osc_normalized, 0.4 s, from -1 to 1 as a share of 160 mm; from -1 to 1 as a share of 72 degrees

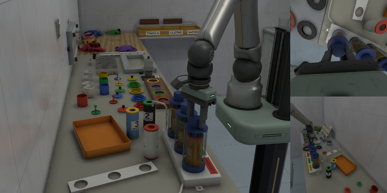R 348 322 208, 0 0 -100, 48 -87 0, 41. Base. Camera 635 1209 660, -12 -92 -37, -99 13 0

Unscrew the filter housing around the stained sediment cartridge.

[0.001, -0.002, 0.003, 0.000, 0.000, 0.708, 0.42, 0.000, 0.000, 0.000]
